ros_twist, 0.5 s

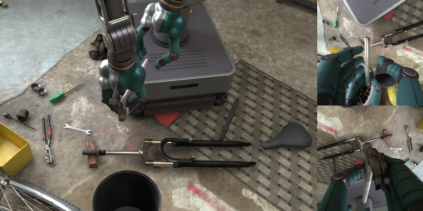R 554 -311 443, -16 6 -99, -40 -92 1, 0, tips 0 -12 229, 37 -2 231, 0 10 236, -37 -2 232. L 419 -197 519, 2 -25 -97, 51 84 -21, 44, tips 0 38 232, 37 -34 235, 0 -34 235, -37 -35 234. Camera 1372 -420 1402, -62 18 -76, 20 98 7

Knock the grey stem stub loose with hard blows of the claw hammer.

right_twist: {linear: {x: 0.000, y: 0.001, z: 0.001}, angular: {x: 0.00, y: 0.00, z: 0.00}}
right_gripper: {position: 0.000}
right_thumb: {thumb_x: 0.000, thumb_y: 0.000, thumb_z: 0.000}
right_index: {index_x: 0.000, index_y: 0.000, index_z: 0.000}
right_middle: {middle_x: 0.000, middle_y: 0.000, middle_z: 0.000}
right_ring: {ring_x: 0.000, ring_y: 0.000, ring_z: 0.000}
left_twist: {linear: {x: -0.001, y: -0.012, z: -0.006}, angular: {x: 0.00, y: 0.00, z: 0.00}}
left_gripper: {position: 0.044}
left_thumb: {thumb_x: 0.000, thumb_y: 0.000, thumb_z: 0.000}
left_index: {index_x: 0.000, index_y: 0.000, index_z: 0.000}
left_middle: {middle_x: 0.000, middle_y: 0.000, middle_z: 0.000}
left_ring: {ring_x: 0.000, ring_y: 0.000, ring_z: 0.000}
